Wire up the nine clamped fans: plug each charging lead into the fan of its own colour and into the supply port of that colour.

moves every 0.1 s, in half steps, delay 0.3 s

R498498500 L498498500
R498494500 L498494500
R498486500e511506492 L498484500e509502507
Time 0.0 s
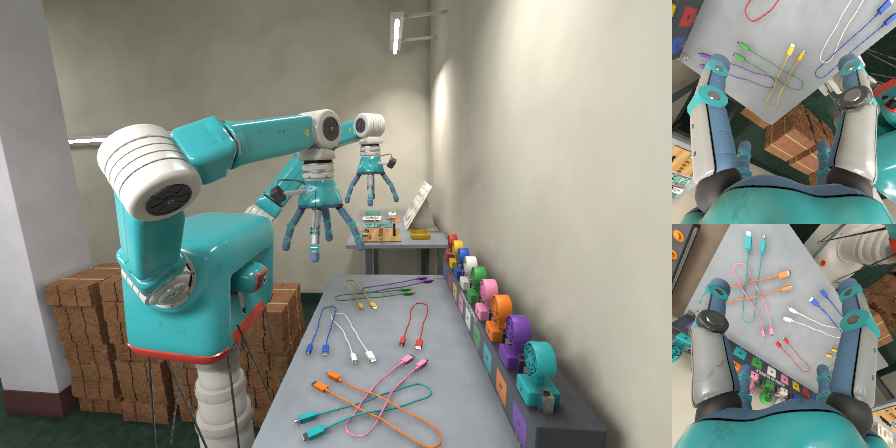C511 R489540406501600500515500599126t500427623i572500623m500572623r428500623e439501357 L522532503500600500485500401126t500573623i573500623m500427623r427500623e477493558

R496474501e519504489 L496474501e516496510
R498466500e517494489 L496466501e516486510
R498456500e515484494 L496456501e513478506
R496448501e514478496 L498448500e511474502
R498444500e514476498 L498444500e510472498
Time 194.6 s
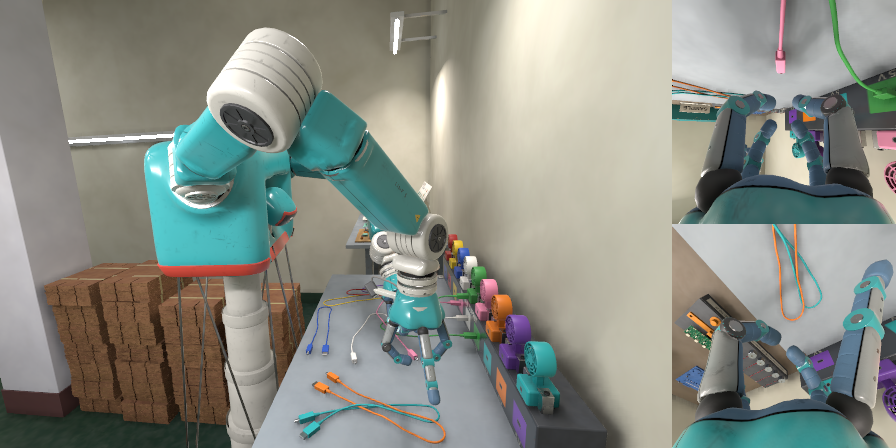C511 R526582371500600500600500504014t500487611i590500614m500513611r408500612e480482341 L536598429521571433553550569029t500521623i521500623m500479623r479500623e516509516

L499530498t500492497i489500496m500511496r512500496
L498514501t500498500i498500500m500502500r502500500
Lt500492496i487500494m500513494r513500494
Lt500493497i488500494m500512494r512500494
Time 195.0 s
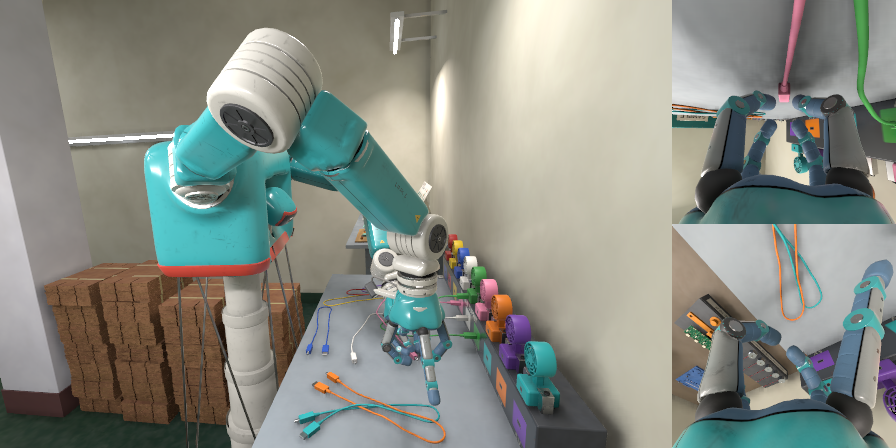C511 R526582371500600500600500504014t500487611i590500614m500513611r408500612e480482341 L536609425521571432553550569029t500521623i521500623m500479623r479500623e513521512

Lt500497499i494500497m500506497r506500497
Lt500496499i494500497m500502499r503500499
Lt500489495i484500491m500510495r510500495
Lt500480488i472500480m500521484r521500484
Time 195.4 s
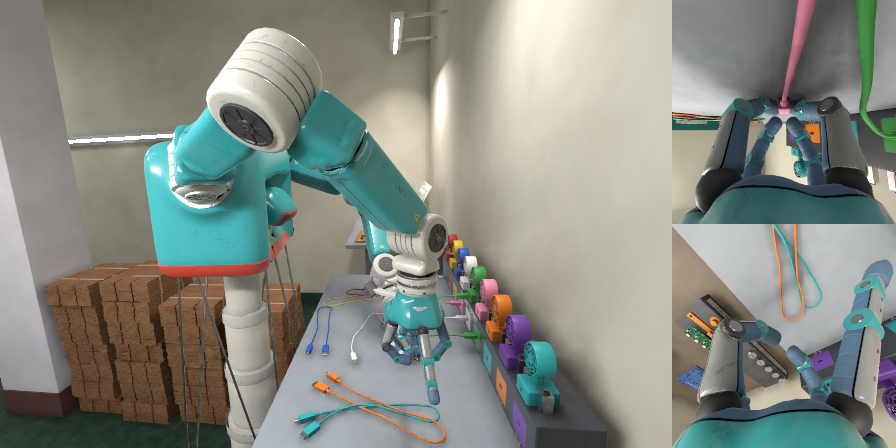C511 R526582371500600500600500504014t500487611i590500614m500513611r408500612e480482341 L536611425521571433553550569011t500514621i514500620m500491619r490500619e512523511

Lt500478484i469500475m500524480r524500480
L498496501t500478484i468500474r523500480
L500480500t500476481i465500468m500525477r526500476
L500460500t500477482i465500469m500524478
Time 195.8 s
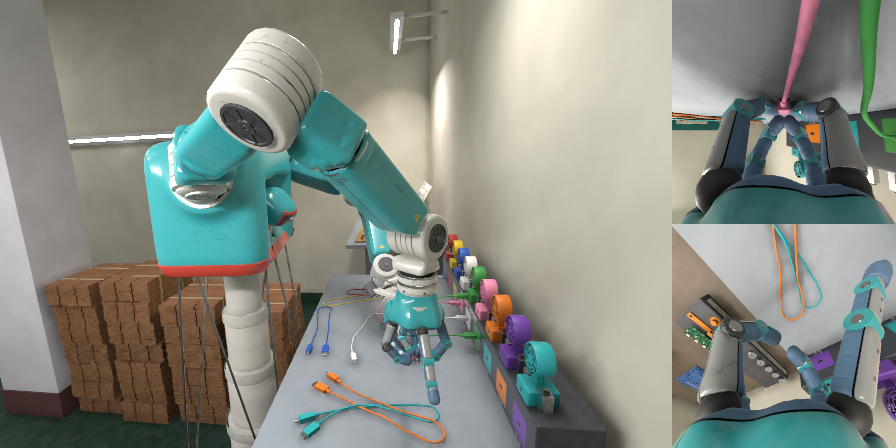C511 R526582371500600500600500504014t500487611i590500614m500513611r408500612e480482341 L536611425521571432553550569005t500513621i513500621m500495616r494500617e512523511

L500436500t500480485i468500473m500521482r522500481
L500426500t500480486
L498450501
L500480500
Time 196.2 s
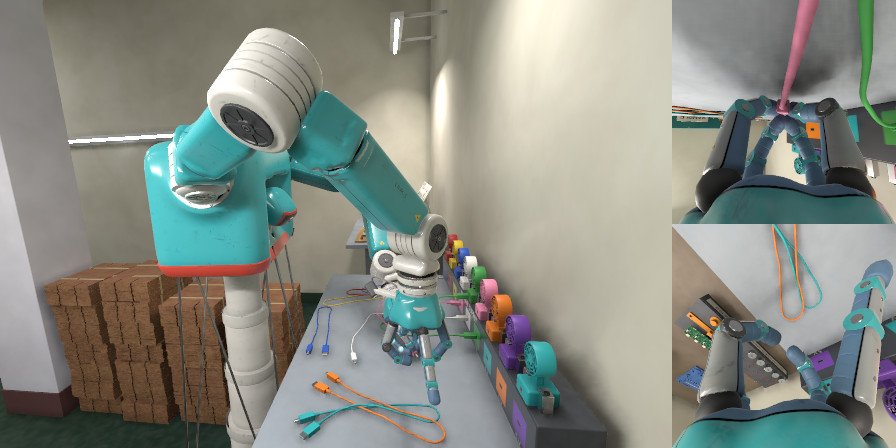C511 R526582371500600500600500504014t500487611i590500614m500513611r408500612e480482341 L536608425521571432553550569003t500512620i513500621m500496616r494500616e513519512

hold
hold
hold
hold
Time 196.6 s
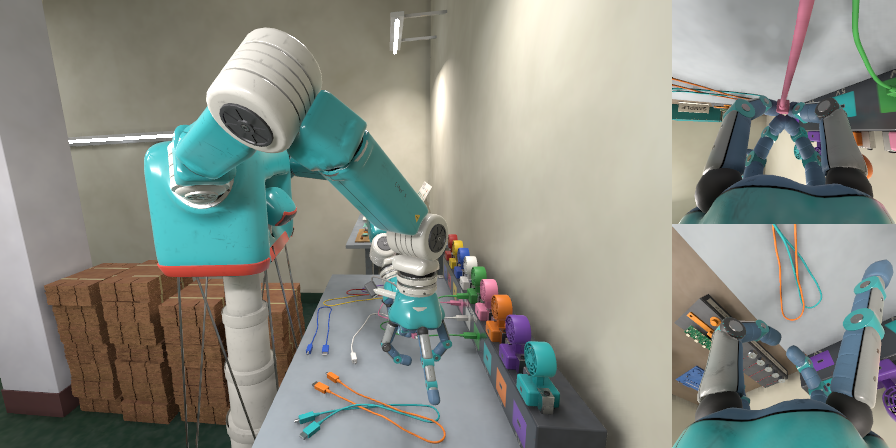C511 R526582371500600500600500504014t500487611i590500614m500513611r408500612e480482341 L536598425521571433553550569003t500512620i513500621m500496616r494500616e515509512

hold
B500500499
B500500489
B500500472
L495496497 B500500456
R495498498 B500498449
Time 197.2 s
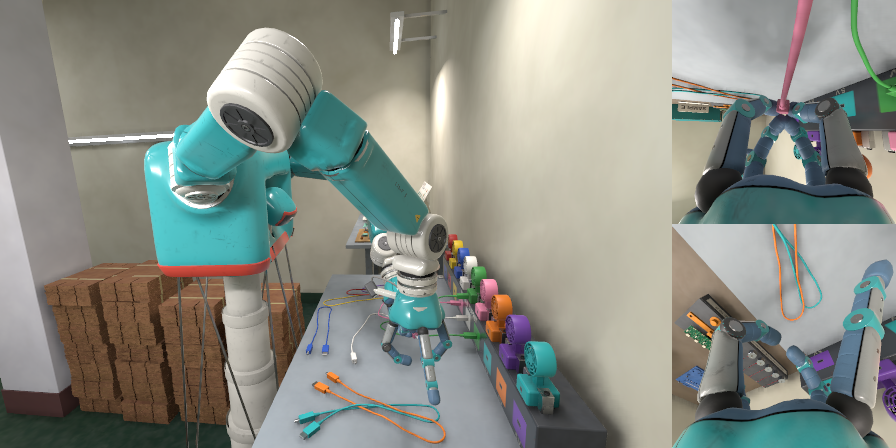C511 R526582371500600500600500504014t500487611i590500614m500513611r408500612e480482341 L536598425521571433553550569003t500512620i513500621m500496616r494500616e515509512

B500496453
L503500501 B500495465
B500493484
R501496502 L499498503
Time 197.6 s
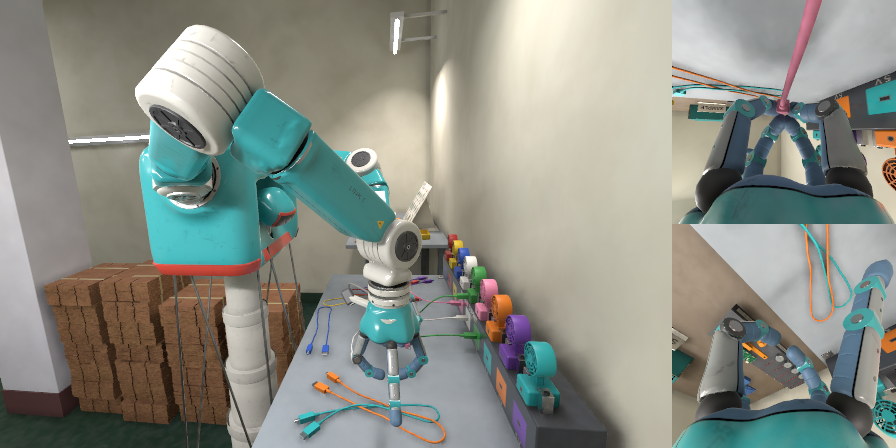C511 R510582360500600500599500489014t500487611i590500614m500513611r408500612e461482337 L528598411511571430562550561003t500512620i513500621m500496616r494500616e520509501

hold
L498496501i468499472
hold
hold
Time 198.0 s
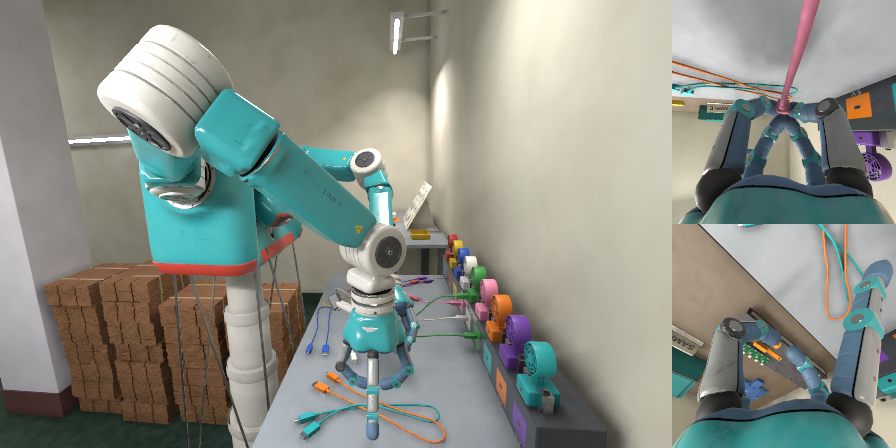C511 R508582358500600500599500486014t500487611i590500614m500513611r408500612e457482336 L527598409509571430564550559003t500512620i513500621m500496616r494500616e521509499

Li468499472 B500500500
Li468499472
Li468499472
Lt500481487i468499472 E509500
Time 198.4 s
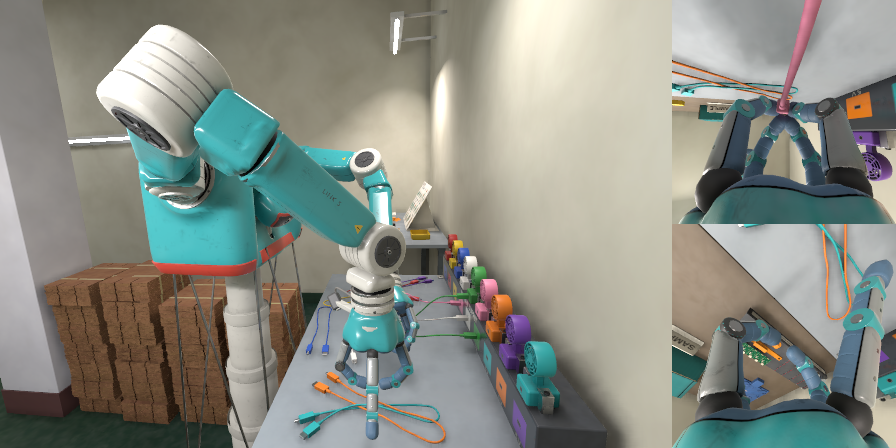C511 R507582358500600500599500486014t500487611i590500614m500513611r408500612e457482336 L527598409509571430564550559003t500512620i513500621m500496616r494500616e521509499

Li468498472 E531500
Li468498472 E558500
Li468498472 E574500
Li468498472 E568500
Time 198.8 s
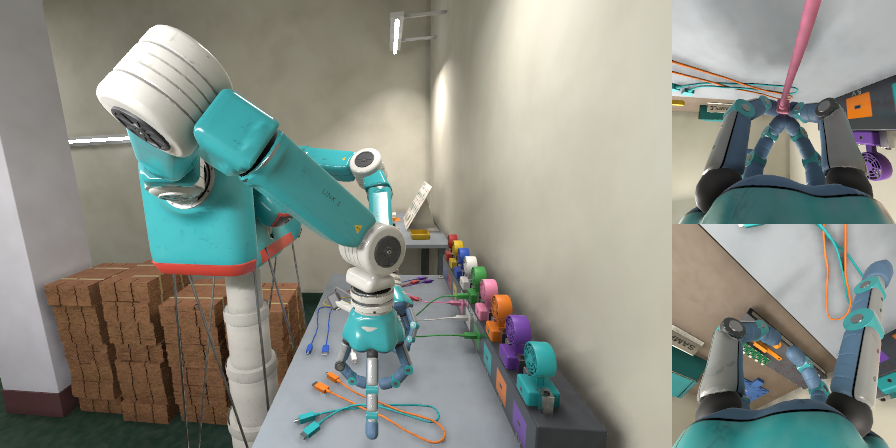C511 R507582358500600500599500486014t500487611i590500614m500513611r408500612e457482336 L527598409509571430564550559003t500512620i513500621m500496616r494500616e521509499

Li468498472
hold
Lm500520483r521500482
Lm500519482
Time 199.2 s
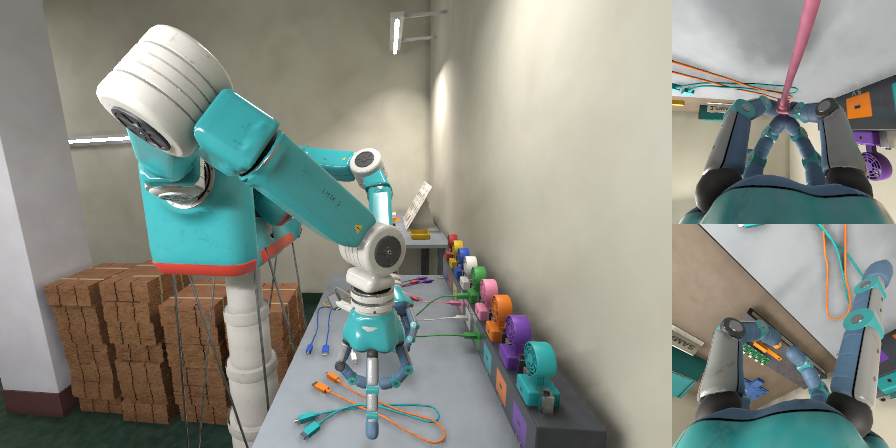C511 R507582358500600500599500486014t500487611i590500614m500513611r408500612e457482336 L527598409509571430564550559003t500512620i513500621m500496616r494500616e521509499

Lr520500481
Lm500518482
Lr519500482
L503494506500494500500m500518484r519500483
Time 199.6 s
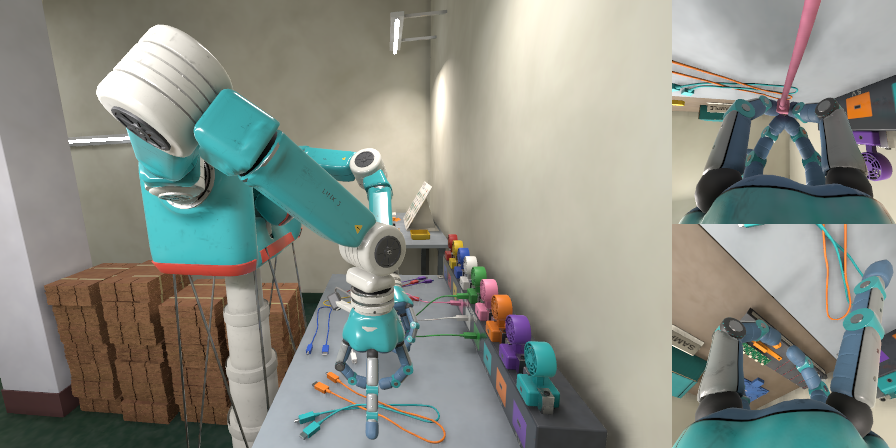C511 R507582358500600500599500486014t500487611i590500614m500513611r408500612e457482336 L527598409509571430564550559003t500512620i513500621m500496616r494500616e521509499

L515486524498480500500t500487492i474500480m500512491r513500491
L527478541498464498500t500490495i478500485m500508495r510500495
L535474550496452499500
L537472550496444499500i478500484m500509494r511500493
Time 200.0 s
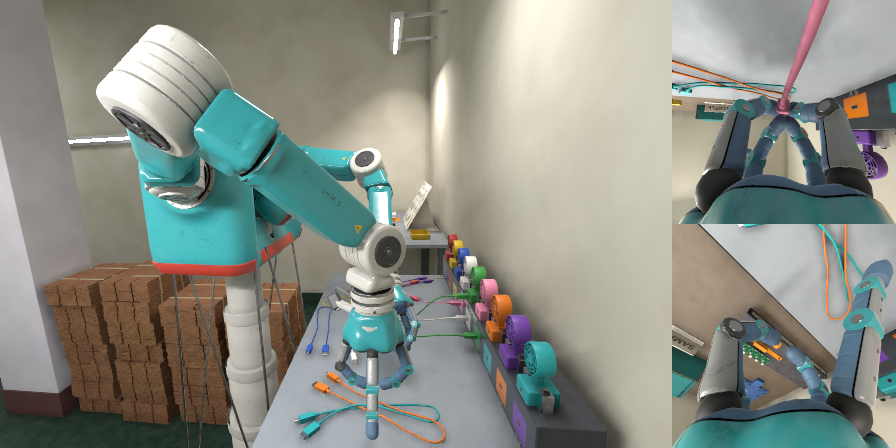C511 R507582358500600500599500486014t500487611i590500614m500513611r408500612e457482336 L527597410512571430562550561003t500512620i513500621m500496615r494500615e521509499

L537474552496438499500t500488493e508488515
L539474549498436496500m500510493e502490504
L545472549497434494500i477500484m500511493r513500492e500498498
L548478544498434496500t501484489i473497478m500516488r518500487e497504494
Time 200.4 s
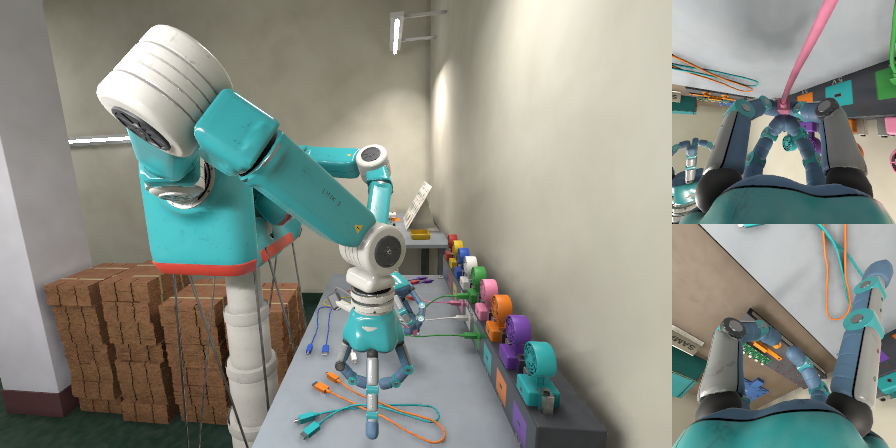C511 R507582358500600500599500486014t500487611i590500614m500513611r408500612e457482336 L536592421537569438535552578005t500513621i513500621m500495616r494500617e525506506

L553482535498438496500t501480486i469498473m500520483r522500482e492508485
L558492525499442496500t501480486i468498472m500521482r523500481
L561500506499450496500i468498471
L558508495499460496500t501480487i468498472
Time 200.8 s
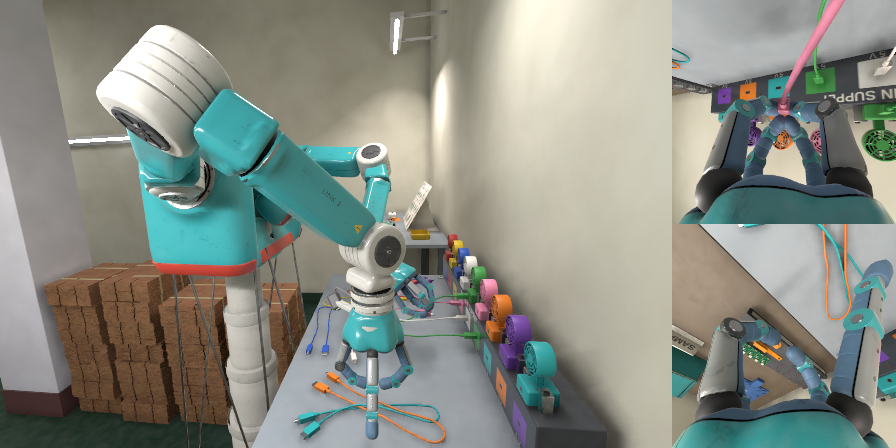C511 R507582358500600500599500486014t500487611i590500614m500513611r408500612e457482336 L549587432567566465491553584004t500513620i513500620m500496616r494500616e525506506

L553506491499476496500t501480487i468498472
L544502494t501479486i467498470m500522481r524500480
L524498499498498500500t501481487i468498472m500521483r522500482
Lt501481487i468498472
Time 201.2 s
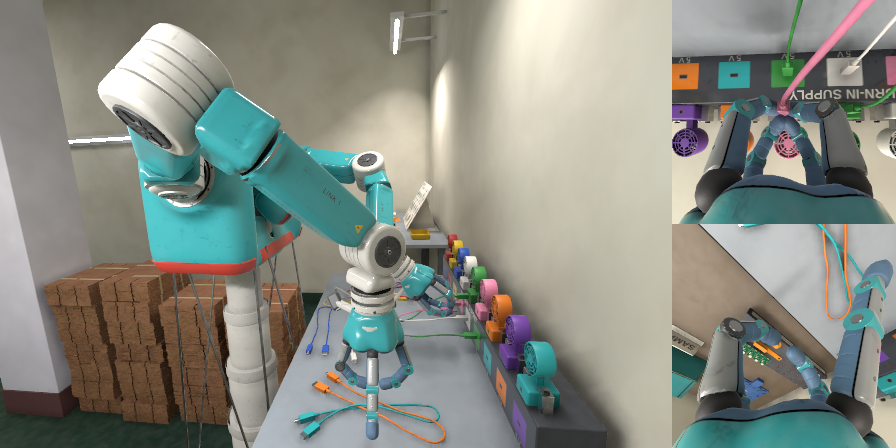C511 R507582358500600500599500486014t500487611i590500614m500513611r408500612e457482336 L560588433575564486469554578003t500512620i513500620m500496616r494500616e522511501

Li468497471
Li468497471
Li468497471
L500496500i468497471
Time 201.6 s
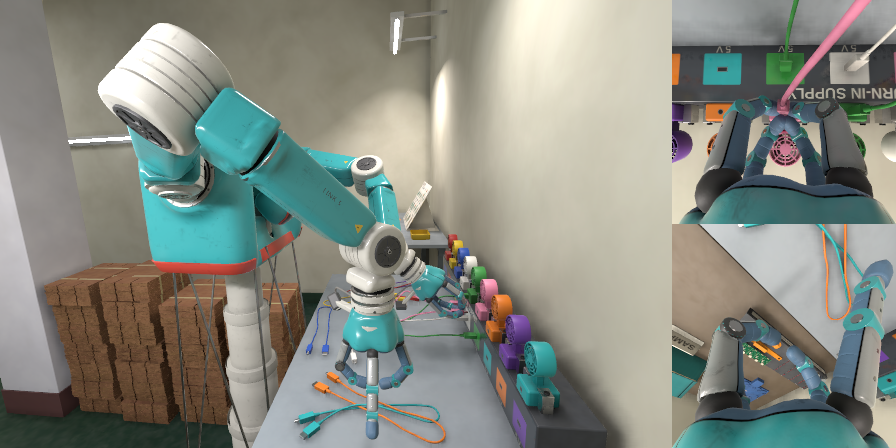C511 R507582358500600500599500486014t500487611i590500614m500513611r408500612e457482336 L565589432575564487467554577003t500512620i513500620m500496616r494500616e520514500

Li468497471
L502496500i468497471
L510496499502502502500i468497471
L518496500502502504500t501481487i467497471
L520498499t501481487i467497471
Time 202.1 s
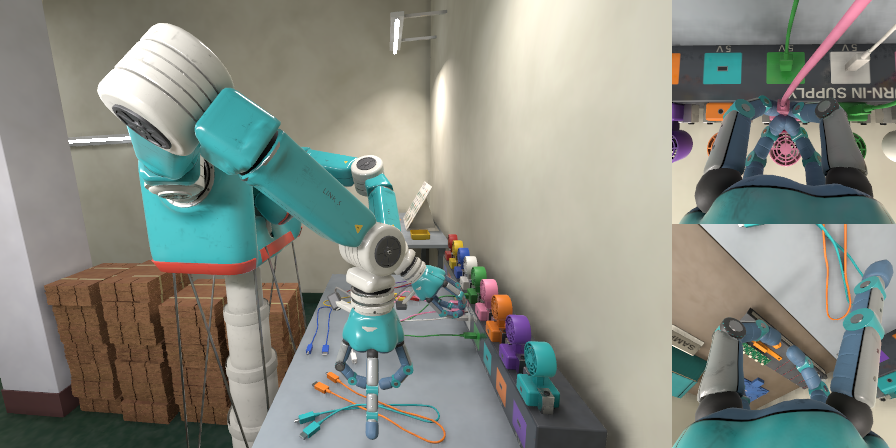C511 R507582358500600500599500486014t500487611i590500614m500513611r408500612e457482336 L565589432576564487468554577003t500512620i513500620m500496616r494500616e521514500

L518498500500500502500t501481487i467497471
L516496498t501481487i468497471
L516496498t501481487i468497471
L510496499t501480486i467497469m500521481r523500480
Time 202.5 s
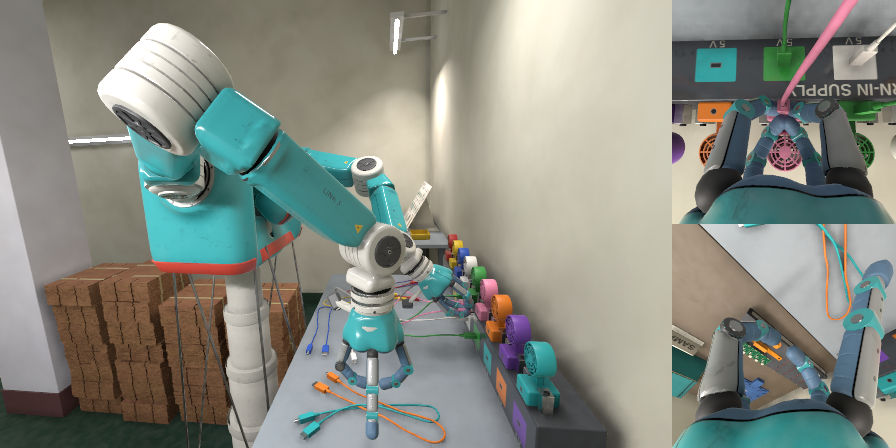C511 R507582358500600500599500486014t500487611i590500614m500513611r408500612e457482336 L569589432574566487467553578003t500512620i513500621m500496616r494500616e520514500

Lt501476482i464497464m500525476r527500475
Lt501474478i461498457m500528470r530500469
Lt501472476i460498454m500529467r531500466
L510496501t501472476i460498454
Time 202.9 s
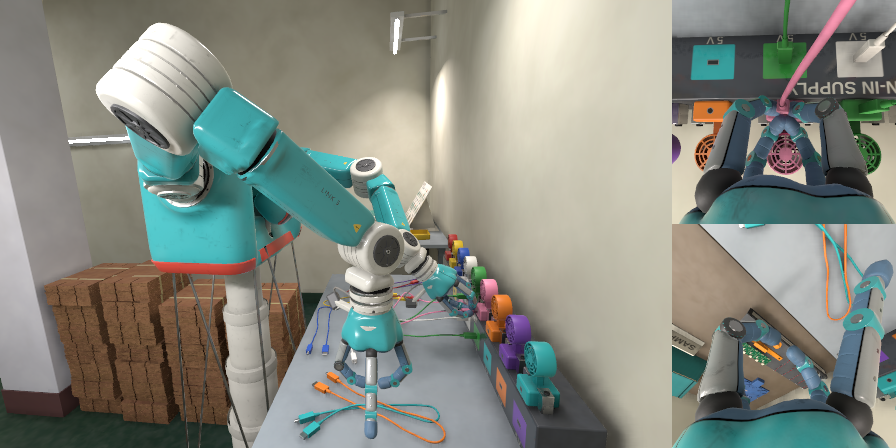C511 R507582358500600500599500486014t500487611i590500614m500513611r408500612e457482336 L571589431573567487467552578003t500512620i513500620m500496616r494500616e520515500

L514496500499500494500t501472476i460498453
L518496500499500490500t501472477i460498454
L518496500499500490500t501472477i460498454r531500467e497502492
L520496499498500488500t501472476i461498454e495500493
L522494499498500488500t501472476i461498454m500529468
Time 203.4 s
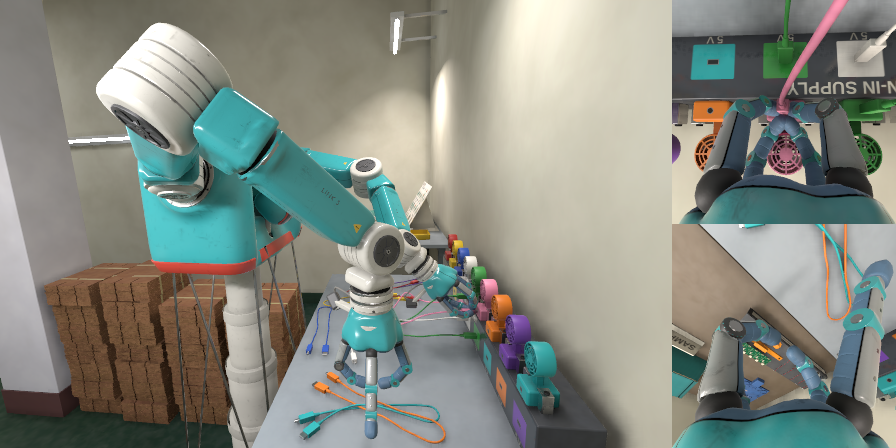C511 R507582358500600500599500486014t500487611i590500614m500513611r408500612e457482336 L571589431574566486467553578003t500512620i513500620m500496615r495500616e520515499

Lt500471474i461500457
L522496501
hold
hold
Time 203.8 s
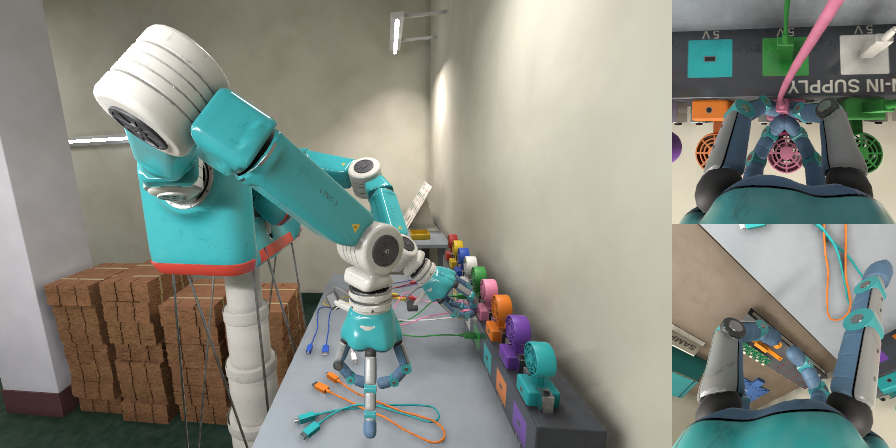C511 R507582358500600500599500486014t500487611i590500614m500513611r408500612e457482336 L572589431578561486471555578003t500513620i513500620m500497615r495500616e519516498

L508496503t500479485i469500475m500522481r523500481
L499496504t500495497i491500495m500506496r507500496
L496498502499498496500t500501500i501500500m500499500r499500500
Lt500503500i502500500m500498500r498500500
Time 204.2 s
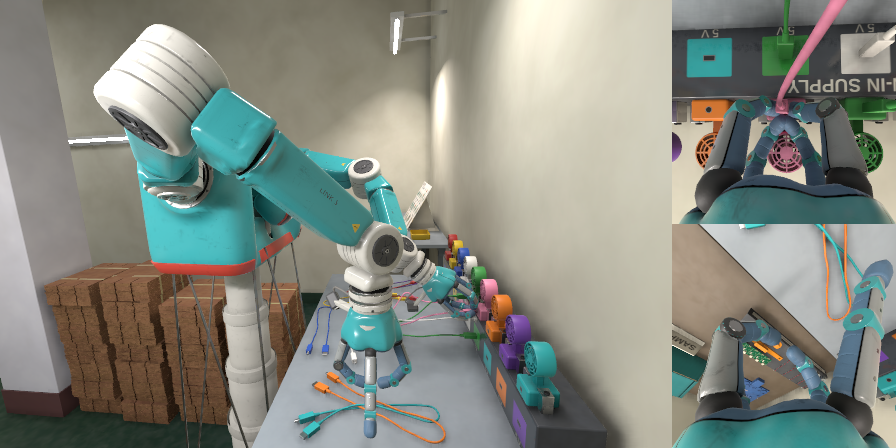C511 R507582358500600500599500486014t500487611i590500614m500513611r408500612e457482336 L572589431578560486471556578003t500512620i513500620m500497615r495500616e519516498

Lt500503500i503500500m500497500r498500500
Lt500503500i502500500m500497500r498500500
Lm500498500
Li501500499r500500499
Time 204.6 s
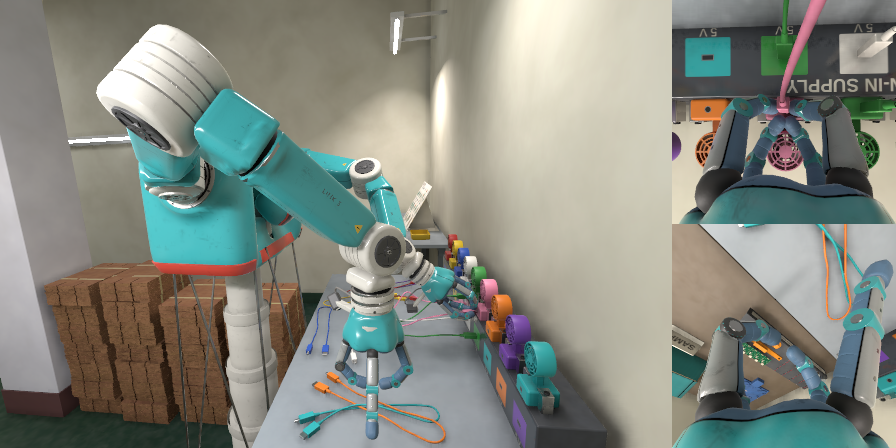C511 R507582358500600500599500486014t500487611i590500614m500513611r408500612e457482336 L571589432579559486472556578009t500516620i516500621m500494616r491500617e519516498

Lt500499500
Lt500501500i503500500m500495501r496500501
L492496501501500504500t500504502i505500502m500490504r491500504
L488496502501500508500m500488506r489500506
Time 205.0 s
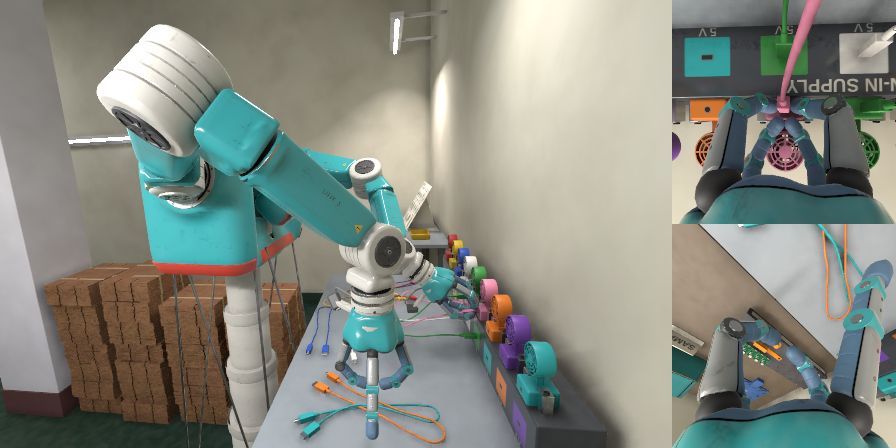C511 R507582358500600500599500486014t500487611i590500614m500513611r408500612e457482336 L571589432579559486472556578013t500518620i517500620m500492616r490500617e519516498

L492496501501500508500t500503502i503500502m500490505r491500505
Lm500494503
hold
Lm500499501
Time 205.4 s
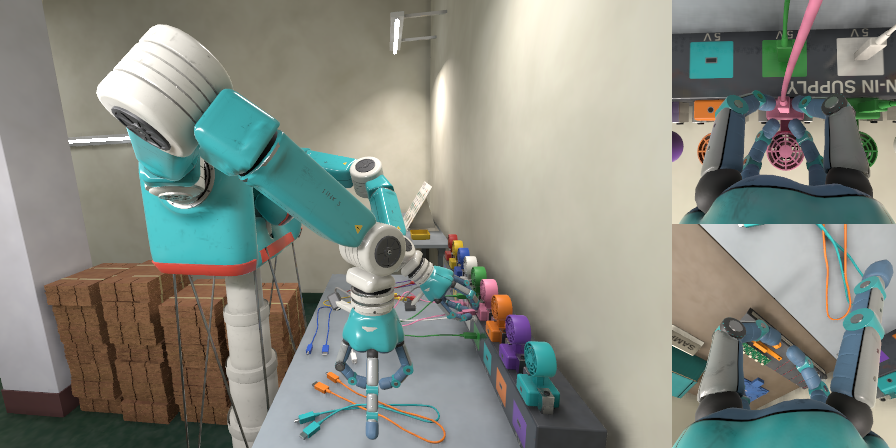C511 R507582358500600500599500486014t500487611i590500614m500513611r408500612e457482336 L570589432577563486469555578027t500521622i522500622m500481622r480500622e520515499

Lt500496501i496500501m500504501r503500501
Li496500500
Lt500496500i495500500m500505500r504500500
Lt500495500i494500500m500506500r505500500
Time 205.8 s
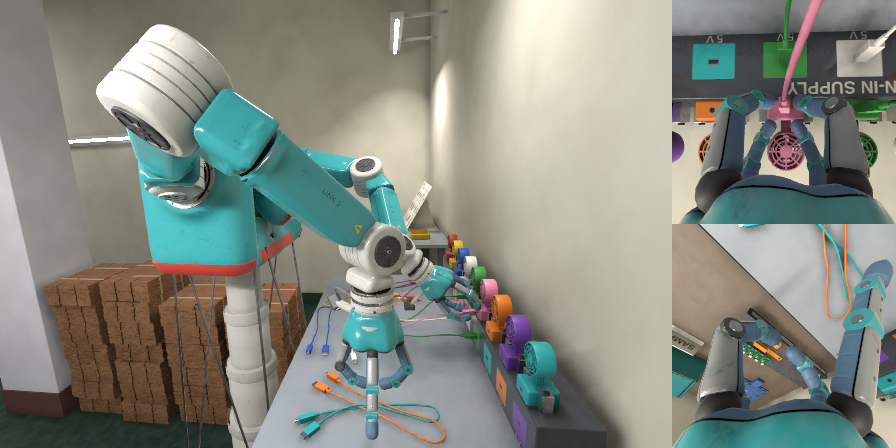C511 R507582358500600500599500486014t500487611i590500614m500513611r408500612e457482336 L570589432577563486469554578030t500522623i522500623m500478623r480500622e520515499

Lt500495498i494500497m500507497r506500497
Lt500483491i477500486m500524486r523500486
Lt500478485i470500478m500529478r529500479
L498496500t500477484i470500477m500527478r527500479
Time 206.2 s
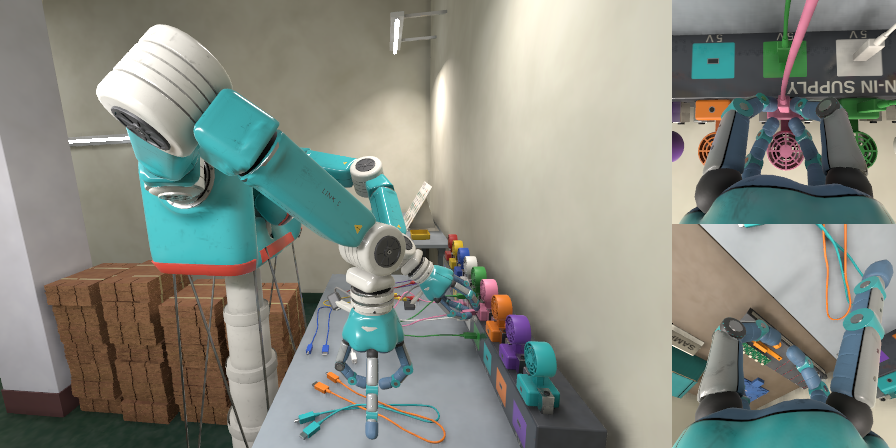C511 R507582358500600500599500486014t500487611i590500614m500513611r408500612e457482336 L570588432577563486469554578019t500516623i517500623m500484623r484500623e520515499

Lt500470475i462500463m500531467r530500469
Lt500468472i460500457m500533463r532500465
L506498499t500469471i459500455m500533462r532500464
L518498498t500469472
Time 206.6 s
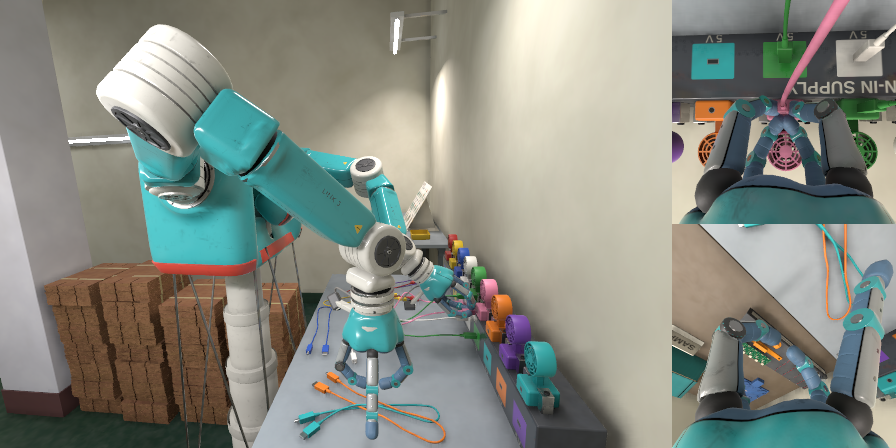C511 R507582358500600500599500486014t500487611i590500614m500513611r408500612e457482336 L570589432577563486469554578004t500513621i513500621m500495617r495500617e520515499

L524496499
L526496499m500532463
L526498499
hold
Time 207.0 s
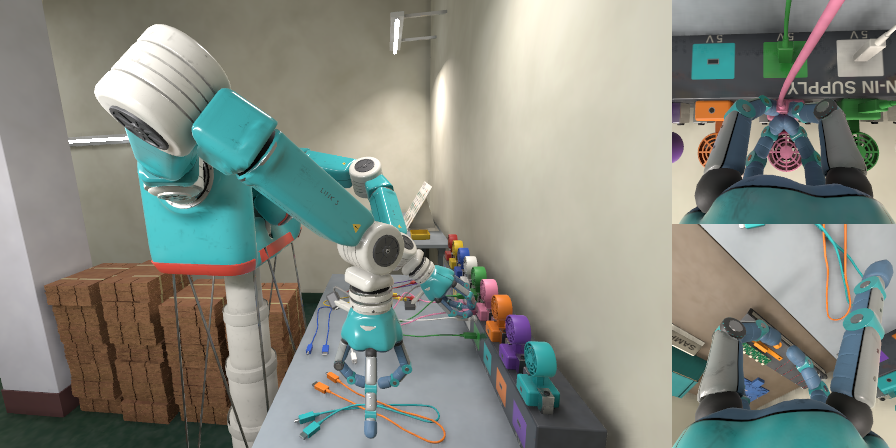C511 R507582358500600500599500486014t500487611i590500614m500513611r408500612e457482336 L570589431576564486469554578003t500512621i513500621m500496617r495500616e520515499

hold
L515496504
L507496507
L513498504499500496500
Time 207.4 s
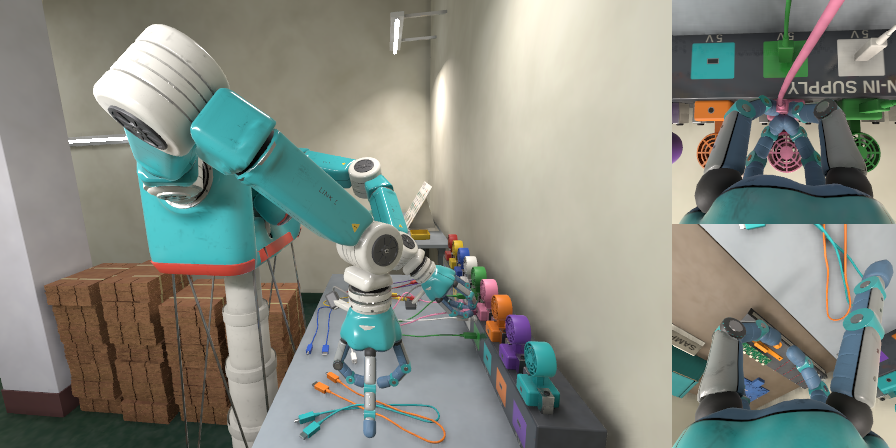C511 R507582358500600500599500486014t500487611i590500614m500513611r408500612e457482336 L571589431576564487469554578003t500512621i513500621m500496617r495500616e520515499

L519496504
L523496503
L525496503
hold
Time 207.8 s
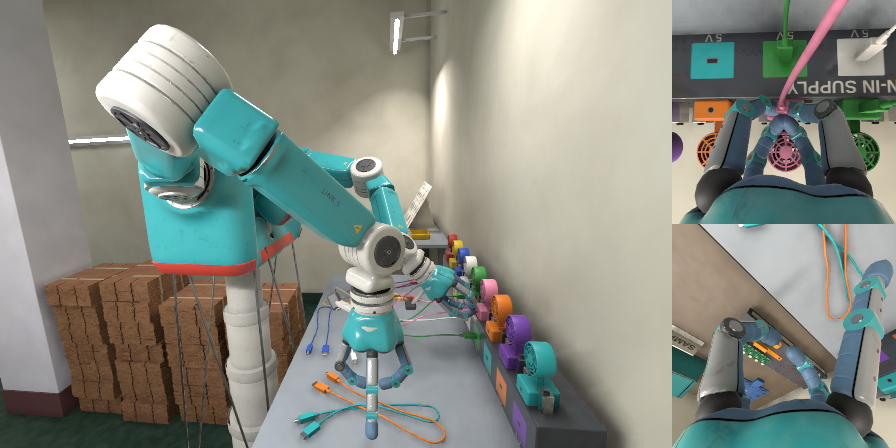C511 R507582358500600500599500486014t500487611i590500614m500513611r408500612e457482336 L571588432576563486470554578003t500512621i513500621m500496617r495500616e520515499

L525496503
hold
hold
L510498503t500482488i473500481m500520484r520500485
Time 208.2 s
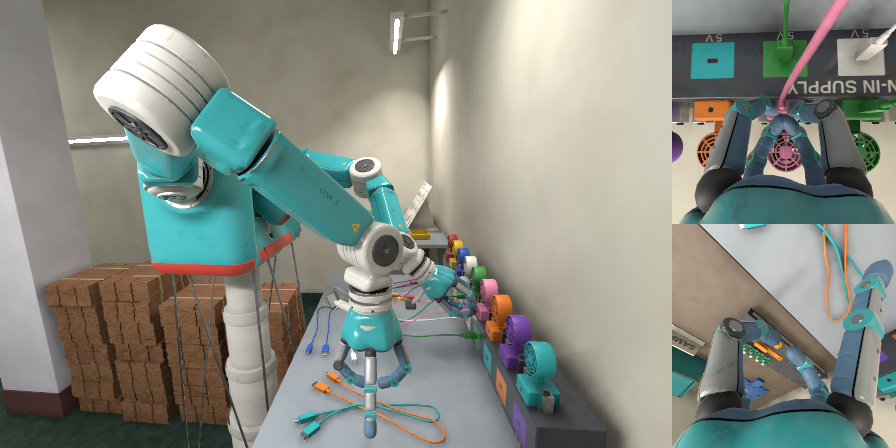C511 R507582358500600500599500486014t500487611i590500614m500513611r408500612e457482336 L571589432576564486469554578003t500512621i513500621m500496617r495500616e520515499

L498498502t500501500i499500500m500501500r501500500
L496498502t500502500i501500500m500499500r499500500
Lt500502500i503500500m500498500r498500500
L498496500t500502499i503500499m500498499r498500499
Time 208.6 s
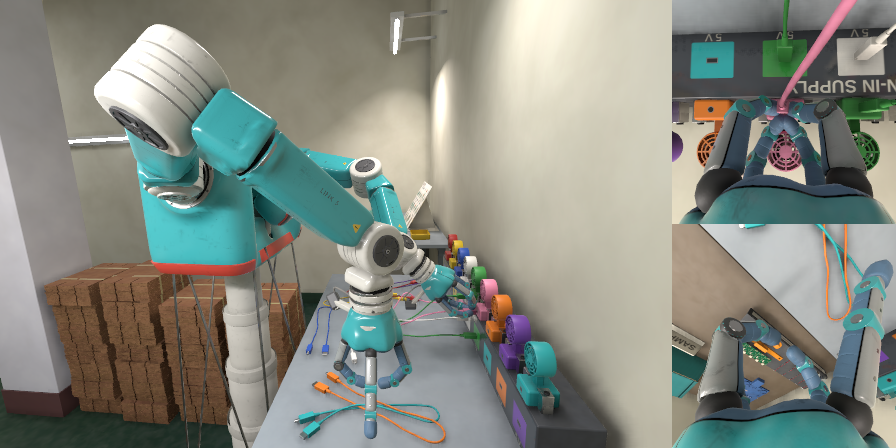C511 R507582358500600500599500486014t500487611i590500614m500513611r408500612e457482336 L570589432577563486469554578005t500513621i513500621m500495617r495500617e520515499

Lt500502499r498500499
Li502500500
Lt500501500
Lm500497501r498500501
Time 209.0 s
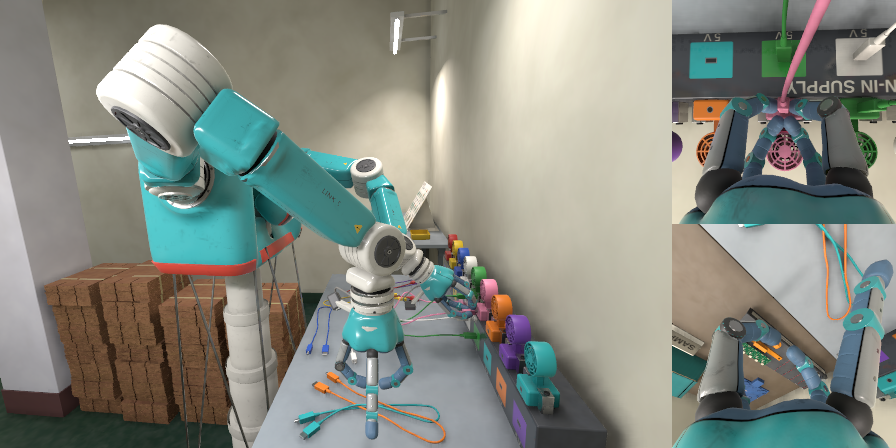C511 R507582358500600500599500486014t500487611i590500614m500513611r408500612e457482336 L570588432577562486470555578011t500516621i517500621m500492618r492500617e520515499

L496498501t500503502i503500501m500491503r492500504
L492498501500500502500t500504502i504500501m500489504r490500505
L488498502501500504500t500504502i504500501m500490504r490500505e500488500
L492496501501500504500t500503501i503500501m500493503r493500503
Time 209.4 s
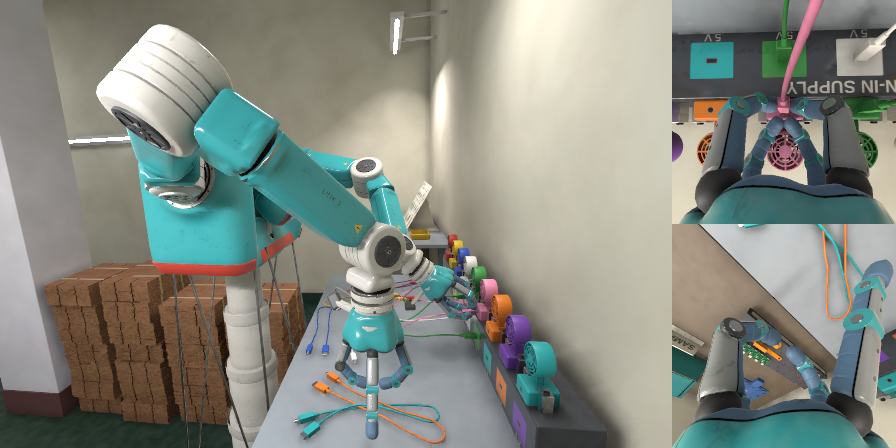C511 R507582358500600500599500486014t500487611i590500614m500513611r408500612e457482336 L570589432577562486470555578014t500517621i518500621m500490618r490500617e520515499

L496496501r495500502
Lm500497501
Lt500498500i498500501m500501501r501500501
Lt500492497i490500496m500510496r510500496
